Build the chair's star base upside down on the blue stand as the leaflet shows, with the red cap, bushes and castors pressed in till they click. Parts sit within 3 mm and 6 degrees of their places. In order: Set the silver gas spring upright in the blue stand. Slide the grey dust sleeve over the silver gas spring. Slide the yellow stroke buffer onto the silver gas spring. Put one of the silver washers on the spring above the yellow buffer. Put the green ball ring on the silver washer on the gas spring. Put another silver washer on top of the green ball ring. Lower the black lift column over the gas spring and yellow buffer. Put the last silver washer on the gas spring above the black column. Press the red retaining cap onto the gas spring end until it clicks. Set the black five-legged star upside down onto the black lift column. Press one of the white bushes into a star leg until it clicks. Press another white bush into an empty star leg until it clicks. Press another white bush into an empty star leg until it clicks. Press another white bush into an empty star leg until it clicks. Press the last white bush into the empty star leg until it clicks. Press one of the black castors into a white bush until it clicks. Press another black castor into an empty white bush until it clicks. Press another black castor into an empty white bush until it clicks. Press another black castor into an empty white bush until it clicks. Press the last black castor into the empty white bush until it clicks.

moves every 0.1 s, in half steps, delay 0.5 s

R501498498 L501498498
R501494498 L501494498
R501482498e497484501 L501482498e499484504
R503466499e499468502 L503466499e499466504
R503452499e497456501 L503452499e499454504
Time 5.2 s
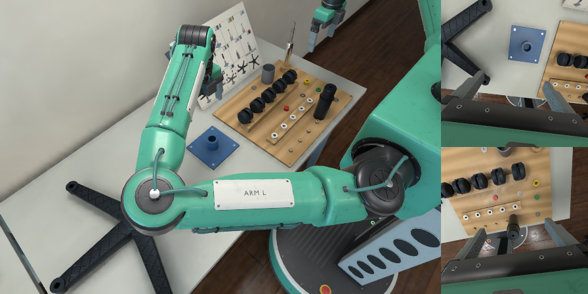C555 R583639455500600500572500569110e668596488 L482642383500600500571500570110e469601293

R504446498e497454501 L504444498e499454504
R501444498e496452499 L501442498e499452504
R501450498e497454501 L501450498e499454504
R501454498e497454501 L501454498e499456504
R501454498e497456501 L501454498e499456504
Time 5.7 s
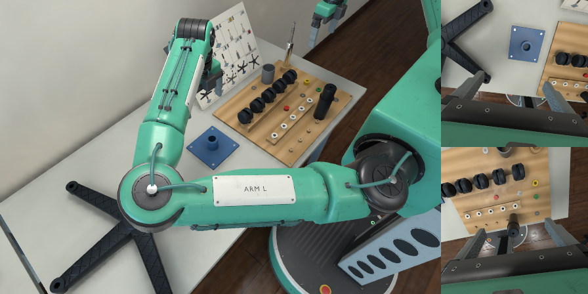C555 R583632455501600500572499569110e668590488 L482636383500600500571500570110e469595293

R501456498e497458501 L501456498e501456503
R501460498e497462501 L503460499e499460504
R501468498e499466502 L503468499e498464503
R501480498e499476502 L503480499e498474503
L501494498
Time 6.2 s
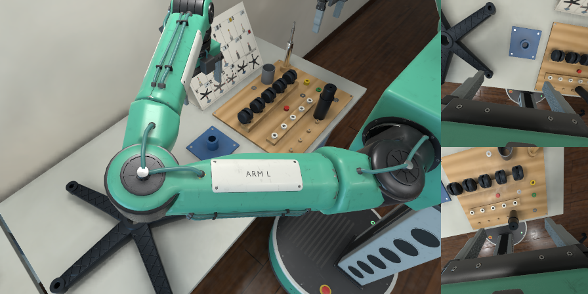C555 R583620455501600500572499569110e668580488 L482623383500600499571500570110e469585293

hold
R503498499
hold
hold
B499505503
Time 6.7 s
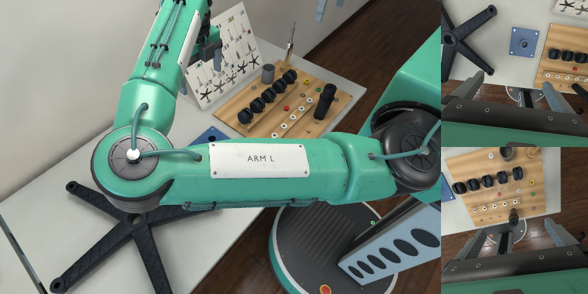C555 R583612455500600500572500569110e668570488 L482616383500600500571500570110e469575293

B497516510
B495530519
B493542528
B491552535
B489559538
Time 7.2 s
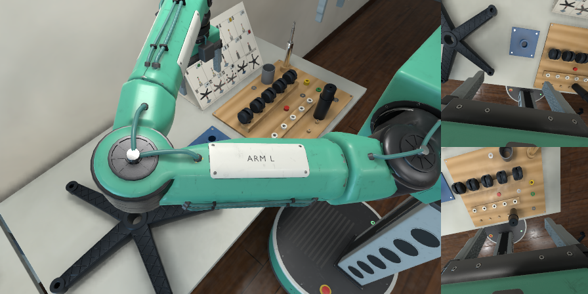C555 R583613455500600500572500569110e668570488 L482616382500600499571501570110e469575292

B488562540
B488560539
B490554537
B492546531
B494534523
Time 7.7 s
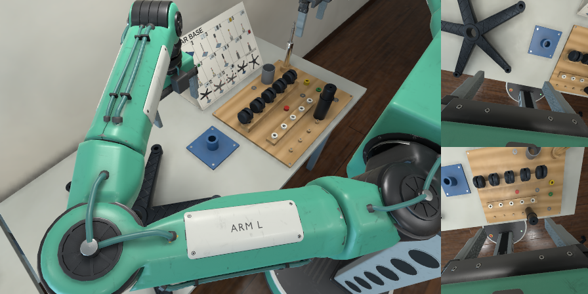C555 R557612430501600500564500577110e638570472 L464616348500600499563500577110e461575256

B496522515
hold
hold
hold
hold
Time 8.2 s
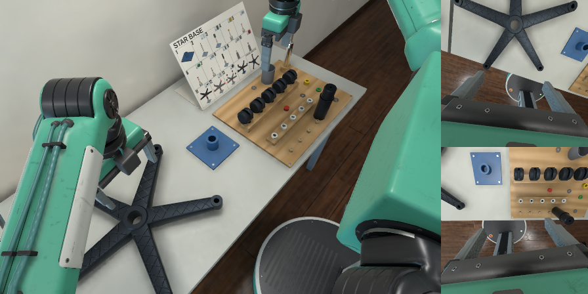C555 R532612400501600501555499584110e611570454 L449616307500600500554500584110e457575220

hold
hold
hold
hold
R512504525500504500460
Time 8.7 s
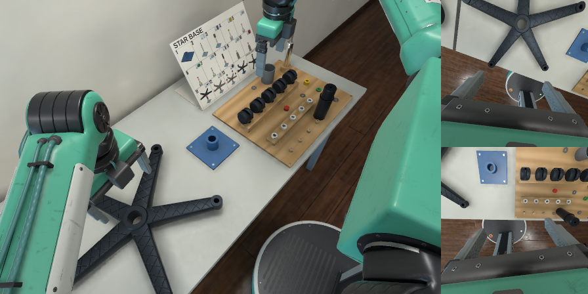C555 R530613397500600500554500584110e604570449 L449616303500600499553501585110e457575212

R521510548500506500460
R530516573500510500460
R538518590500512500500
R541520600500514500500e583530505
R540520599500514500460
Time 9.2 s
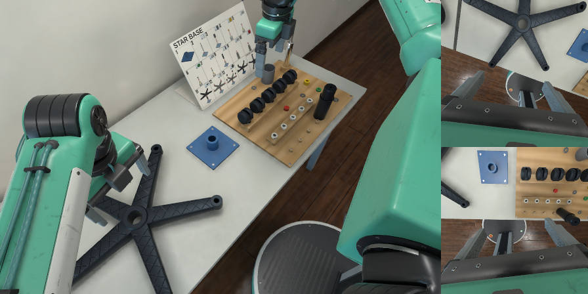C555 R529612397500600500554499584110e604570449 L448616302500600500553500585110e457575211

R538520598502514501461
R539522596502514501500
R540520599500514500500
R541520597500514500500
R540520599503516499500
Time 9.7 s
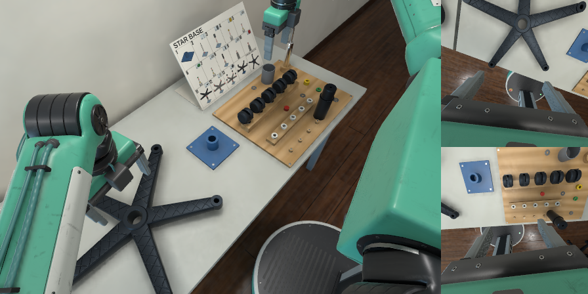C555 R539618421501600499563500577066e625579451 L449616302500600500553500585110e457575212

R539520596503514499500e534510492
R538520598500514500500
R538520598500514500500
R540520599503514499500
R538520598503514499500
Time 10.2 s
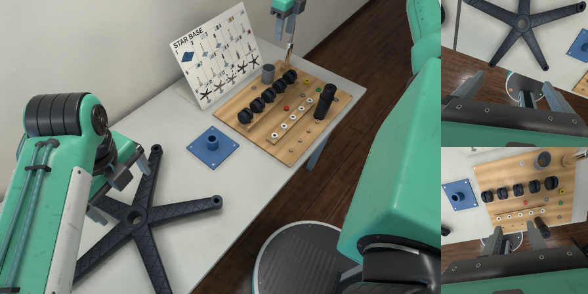C555 R550624448500600499573500568046e640587449 L448616303500600500553500585110e457575212

R538520598502514501500
R539520596502514501500
R539522596502514501500
R536526594503514499500
R534532593503514499500e479494506
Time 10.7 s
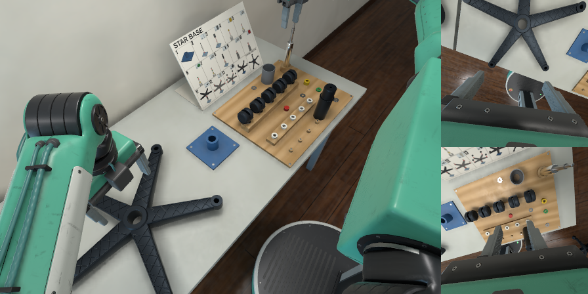C555 R560630474501600499581500558046e647590447 L448616303500600499553500585110e457575212

R531536583501514498500
R521538555502510501500
R509538526502506501500
R503520507
R501504498
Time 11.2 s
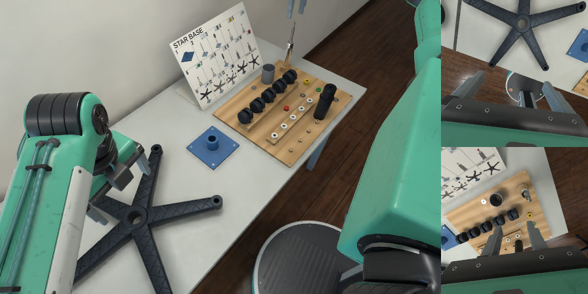C555 R570638500501600499588500547046e646591448 L449616303500600499553501585110e457575212

hold
hold
hold
hold
R498496496
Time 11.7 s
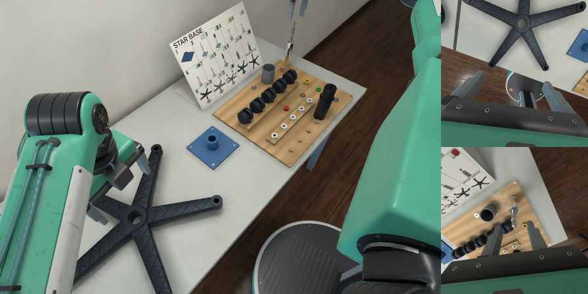C555 R573645508500600499590500543046e644591448 L449616303500600499553501585110e457575212

R497494493
hold
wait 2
R502520497
R502544497501500498500
R502560497
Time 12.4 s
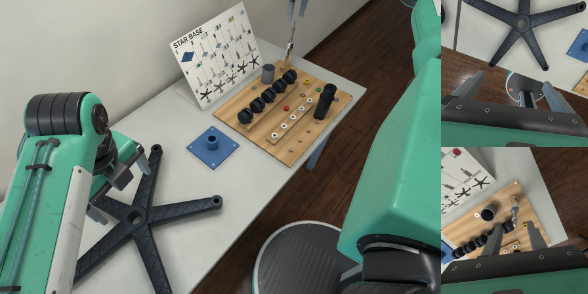C555 R573645508500600499590500543046e644591448 L448616303500600499553501585110e457575212

R502564497
R502562497
R502554497
R501538496
R502524497
R501510498
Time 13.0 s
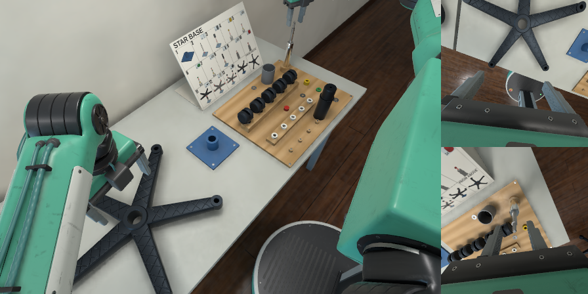C555 R573655508501600500590499543046e644594448 L448616303500600499553501585110e457575212

hold
R499496497
R499496497500500500460
R499496497500500500460
R502496497500500500460
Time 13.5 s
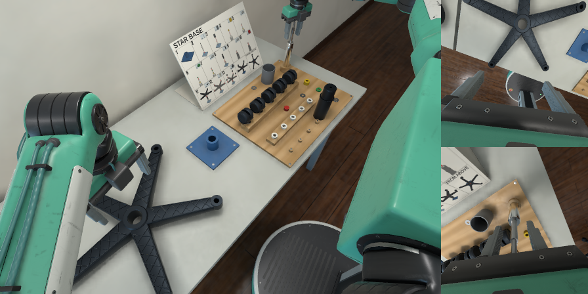C555 R573667508501600500590499543046e643596449 L449616303500600499553501585110e457575212

R502496497500500500475
hold
hold
hold
hold
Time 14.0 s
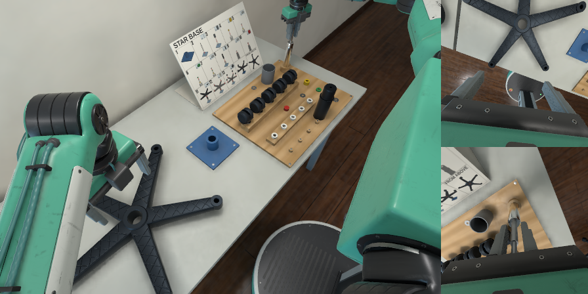C555 R573667508501600499590499543011e643596449 L448616303500600499553501585110e457575212

R501482498
R501464498
R499448497
R499436494
R497430491502498501500
R491428484502496501500
R471430464500492500500e493480500
R452434439500490500500
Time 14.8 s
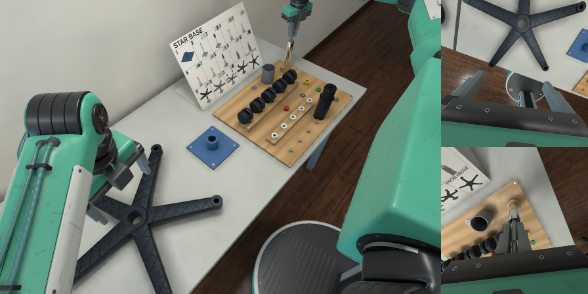C555 R573663508501600499590499543011e643595448 L448616303500600499553501585110e457575212

R438446420500490500500
R435466413500490500500
R432480411500488500500
R432490411500490500500
R430492410500490500500
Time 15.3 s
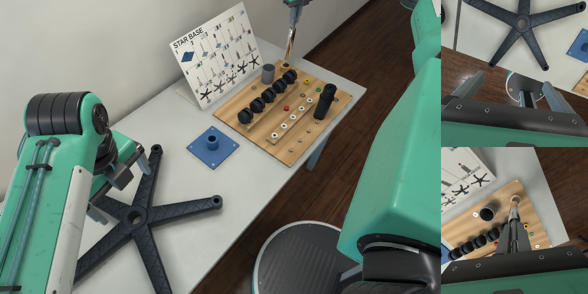C555 R569646503501600499589499546011e644591448 L449615303500600499553501585110e457575211

R429492409500490500500e453486509
R430492410500488500500e448484509
R432492411500490500500e444486508
R432494411500490500500e440492508
R430494410500490500500e433488506
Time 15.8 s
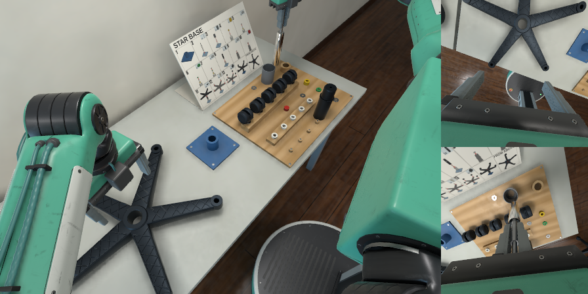C555 R551640481501600500584499554011e637590450 L448616303500600499553501585110e457575212

R430494410500490500500e430488504
R432492411500490500500e422488501
R433492409500488500500e417490498
R432492411500488500500e415488494
R431492413499490502500e413488490
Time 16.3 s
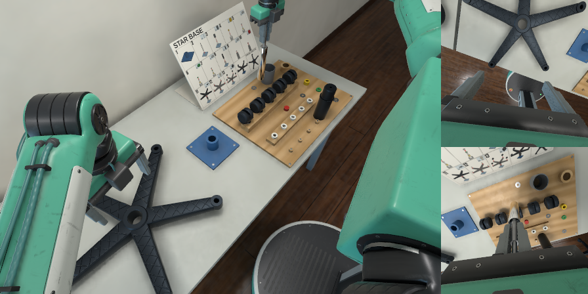C555 R532639458502600500578499562011e622586452 L448616303500600499553501585110e457575211

R431492413499490502500e411490486
R432494411500490500500e407492481
R432496411502490501500e406492475
R432502411502490501500e406496471
R434510415500490500500e409502468
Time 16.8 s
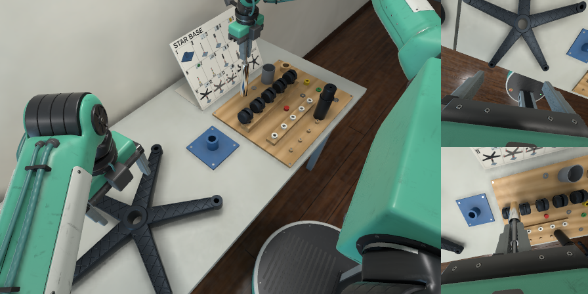C555 R515639437502600501572498569011e606584451 L448616302500600499553501585110e457575211

R439528418500488500500e414510467
R449544432500490500500e423522468
R470552458500492500500e450526478
R488548482e473526489
R501528498500498500500e492516497
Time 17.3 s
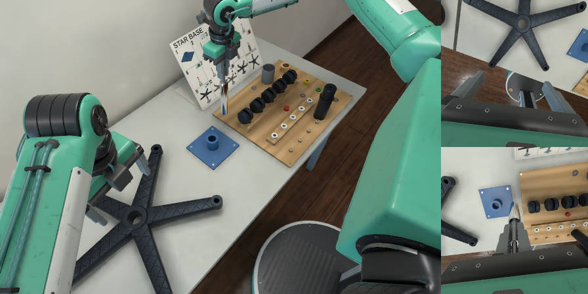C555 R494639411501600501565498576011e578582444 L448616302500600499553500585110e457575211

hold
hold
hold
hold
R503496499
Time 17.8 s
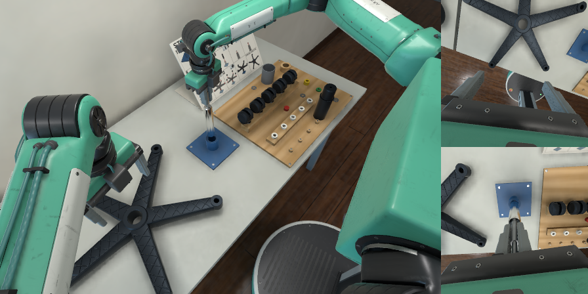C555 R484652399501600501559498580011e567587440 L448616302500600500553500585110e457575211

R504496501
R506496502
R506496502
hold
hold
R504508498499500502500
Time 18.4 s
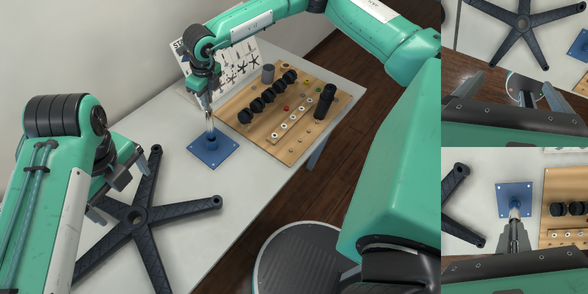C555 R485652399501600501559498581011e567587440 L448616302500600500553500585110e457575211

R505522496
R505532496
R502536497 L503498499
R503544499
R503544499
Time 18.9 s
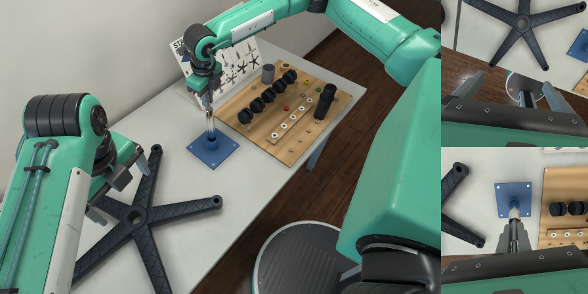C555 R485653399501600501559499581011e567587440 L448616302500600500553500585110e457575211

R503536499
R503520499
R503506499
hold
hold
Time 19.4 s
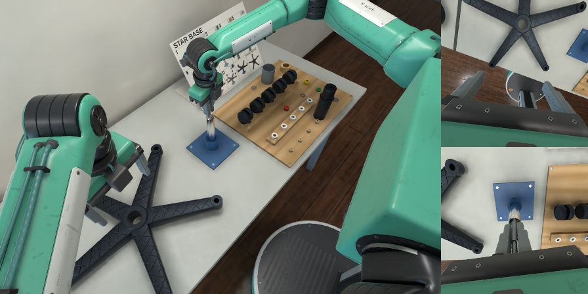C555 R486664399501600501559499581011e567593440 L448616302500600500553500585110e457575211

hold
R503502499500500500524
hold
hold
hold
R503484499
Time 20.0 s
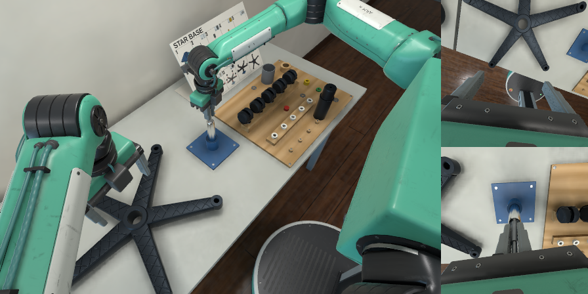C555 R485667399501600501559499581011e566595440 L448616302500600500553500585110e457575211

R503458499
R504430505496504499540
R511410512493510496540e516458506
R524410528492512494532
R540428551492514494500
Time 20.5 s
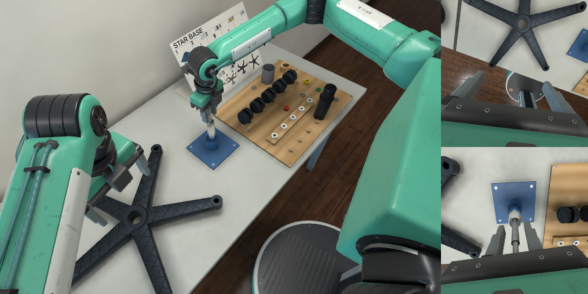C555 R486667399501600501559499581035e566594440 L448616302500600500553500585110e457575211

R553454572490514493500
R561480582490514493500
R561502584492514494500
R561514584493514493500
R561520582493514493500e561510517
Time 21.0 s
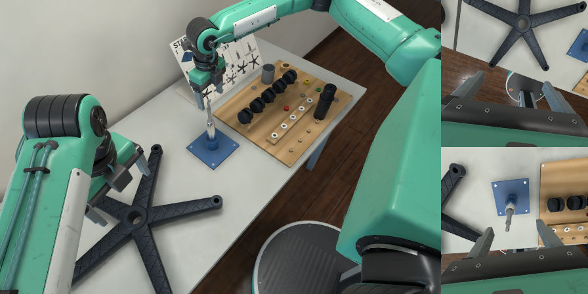C555 R490647405504600495566501575080e574586443 L448616302500600500553500585110e457575211

R561524582492514494500
R561522582492514494500
R561524582491514492500
R558524582493514493500
R556524581492514494500
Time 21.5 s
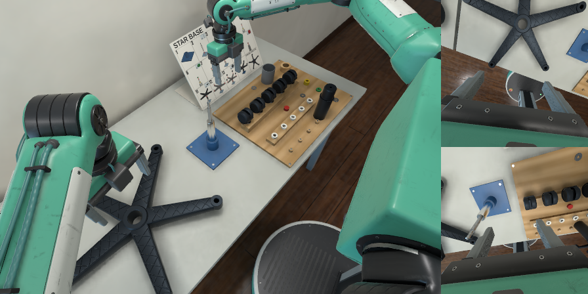C555 R504647425508599487574503567080e589588449 L448616302500600500553500585110e457575211

R559522581492516494500e534510503
R561522582492516494500e529508503
R561522582493514493500e523512501
R559524581493514493500e513512499
R558528579493514493500
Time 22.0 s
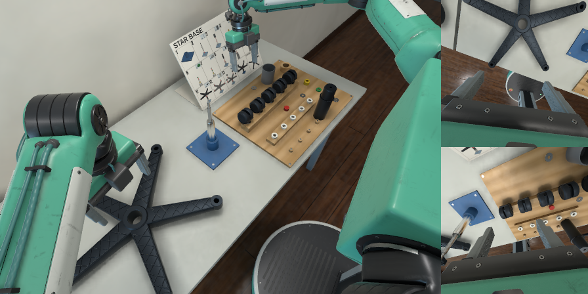C555 R520653447511597478582504557080e605592452 L448616302500600500553500585110e457575211

R554532577492514494500
R555544573492514494500
R551556568493514493500
R542568557494514494500
R531580540494514494500
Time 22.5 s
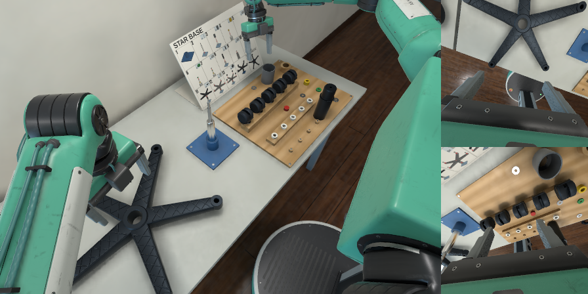C555 R537661471513593467590503543080e614595453 L448616302500600499553500585110e457575211

R519580522493512496500
R509562508497508498500
R503538499499504497500
hold
R499500497
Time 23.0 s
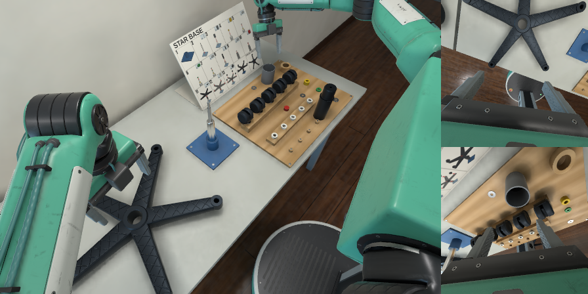C555 R549677487513590458595500531080e610604452 L448616303500600499553501585110e457575211

R501496498
hold
hold
hold
R499496497
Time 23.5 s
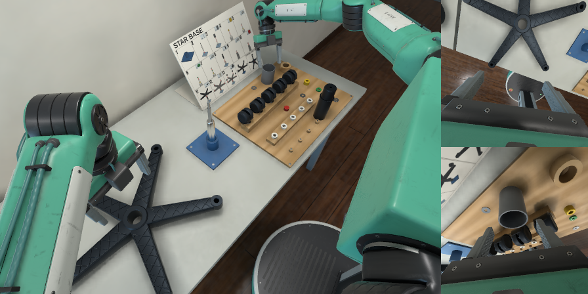C555 R550687489513588455596499527080e606609451 L448616302500600499553500585110e457575211

R498496496
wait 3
R504522498
R505546496502500501500
R503548495e482520495
R501530498
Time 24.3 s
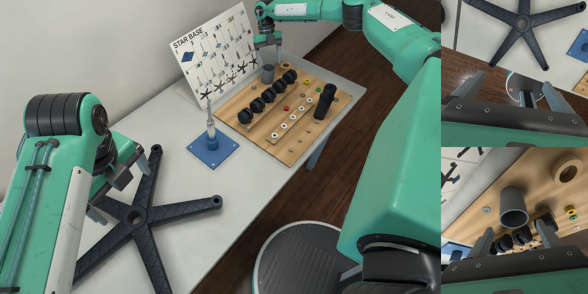C555 R550687488513588455596499527080e606609451 L448616302500600499553501585110e457575211

R501512498
R502502497
hold
R501498498500500500473
hold
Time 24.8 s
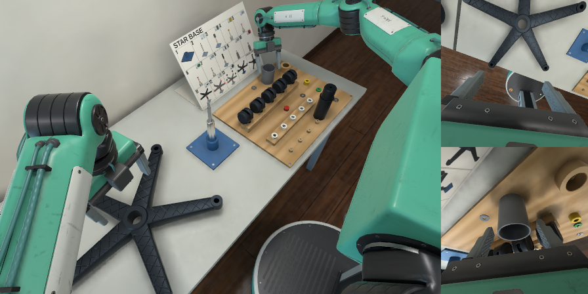C555 R550695488513589456596499527080e604612451 L448616303500600499553501585110e457575211

hold
hold
hold
R502496497500500500496
hold
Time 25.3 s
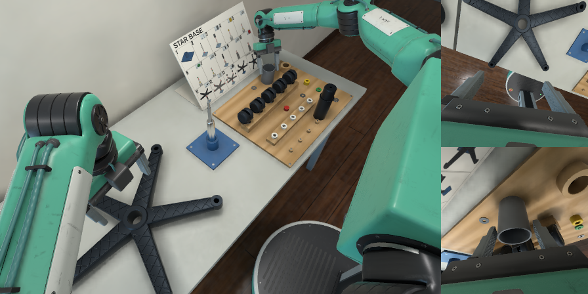C555 R550696488513589456596499527056e603613450 L448616302500600499553501585110e457575211

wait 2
R497470493500498500500
R493444486500494500500
R479426467502492501500
R465424445500490500500
R456426429500488500500
R452434424500488500500
R449440422498488499500e484474499
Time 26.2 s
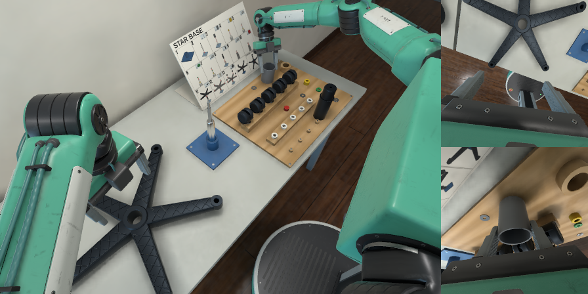C555 R550693488514589456596499528056e604612451 L448616303500600499553501585110e457575211

R447444421497488501500e474476499
R446446418499488502500e472478498
R448446419500490500500
R448444419500490500500
R448448419498488499500
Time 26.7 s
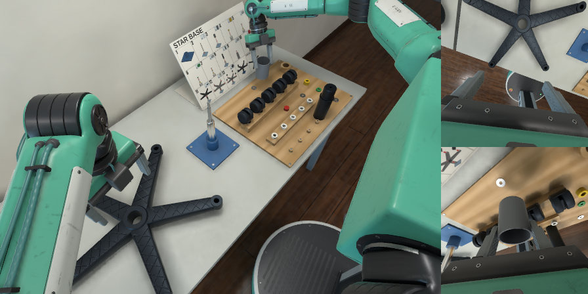C555 R538673470519589458592499539056e608601452 L448616302500600499553501585110e457575211

R448448419498488499500
R446446418500488500500e446478490 Le499500504
R450448421500488500500e446476488
R446446418500488500500e436476484
R445444420499488502500
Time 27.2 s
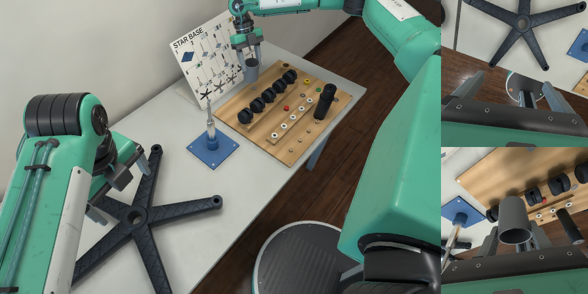C555 R523660450523589460588499548056e601596451 L448616302500600499553501585110e457574211

R445446420499488502500
R450448421500488500500
R450448421500488500500
R446448418500488500500e427478466
R448452419500490500500e423474461
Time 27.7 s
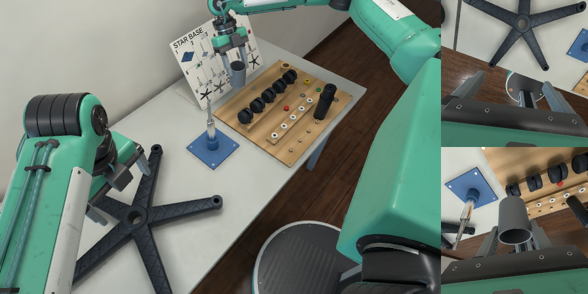C555 R508646429527589463581499558056e586590448 L448616302500600500553500585110e457574211

R450464423500490500500e428480459
R456478432499492502500e436490462
R470500456499494502500
R486516478500496500500
R499516494
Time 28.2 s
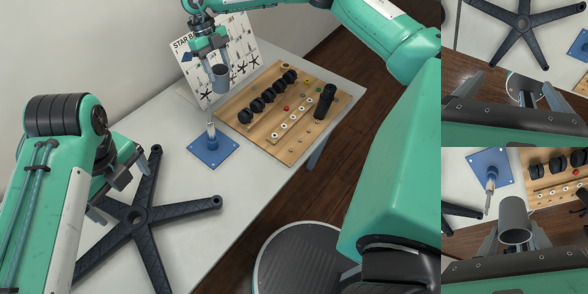C555 R495634410531589466575499566056e572586442 L448616302500600499553500585110e457574211

R503506499
R504500501499500502500
hold
R503500502
R502512504
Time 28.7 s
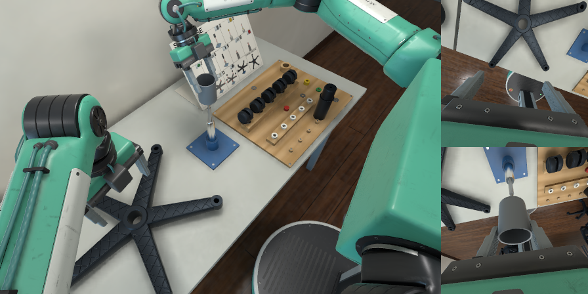C555 R486633397533589468571499570056e559584435 L448616302500600500553500585110e457575211

R503530507498500499500
R504556505
R503576502
R503584499
R503580499
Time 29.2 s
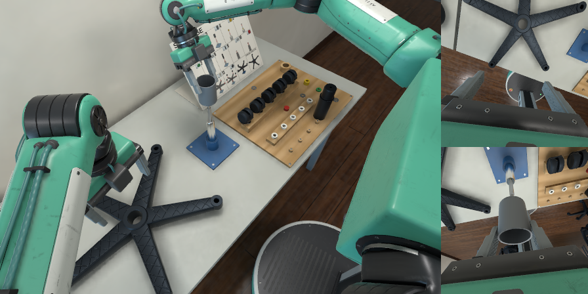C555 R486634398532589468571499570056e560584435 L448616302500600500553500585110e457575211

R503562499e495530497
R503542499e493516496
R503530499
R503532499
R502544501
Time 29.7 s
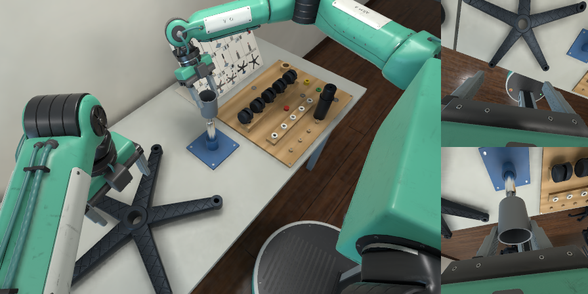C555 R487651398533588467571499570056e559592435 L448616302500600500553500585110e457575211

R502556501
R503568499
R503570499
R503564499
R503554499
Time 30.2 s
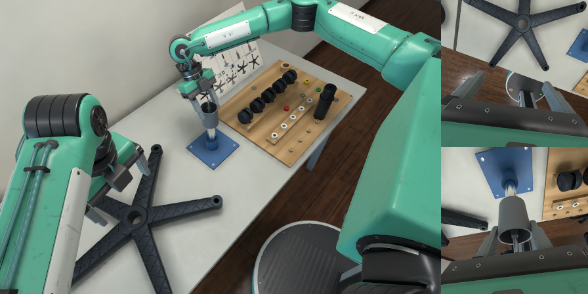C555 R487664398533588467571499570056e558599435 L448616302500600500553500585110e457574211

R503538499
R503524499
hold
hold
hold
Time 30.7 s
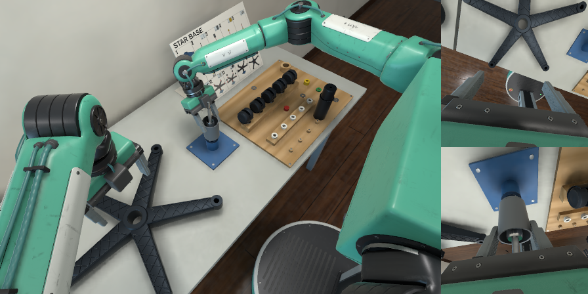C555 R487680398533588467571499570056e557607433 L448616302500600500553500585110e457574211

R502498501
hold
hold
hold
R503500499500500500514
hold
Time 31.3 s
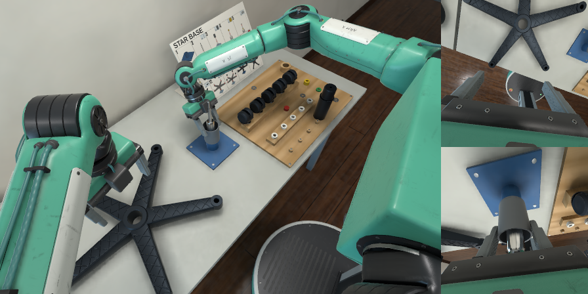C555 R487684398533588467571499570056e557610432 L448616302500600500553500585110e457574211

hold
hold
R503496499
R503478499
R500458500
R491446513503504502500
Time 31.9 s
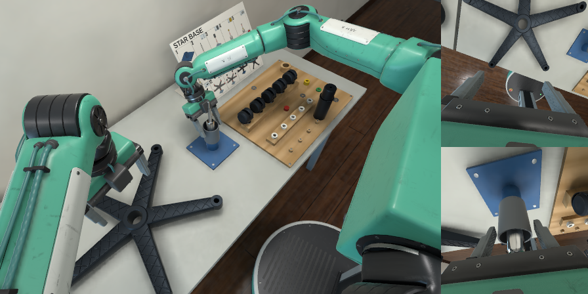C555 R487685398533588467571499570070e556610432 L448616302500600500553500585110e457574211

R484446530503510502474
R485446555506514502500
R495444576509518501500
R522454587511522502500
R551470585509522504500
R574488576508522503500e583482546
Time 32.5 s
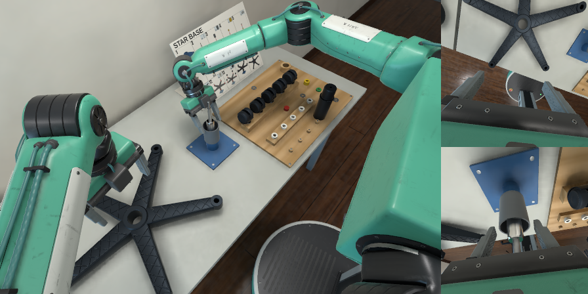C555 R486678399532589468572499569070e557607433 L448616302500600500553500585110e457574211

R586502569509522501500
R593512559509522501500
R593514555511520502500
R593516552511520502500
R594516551509522501500
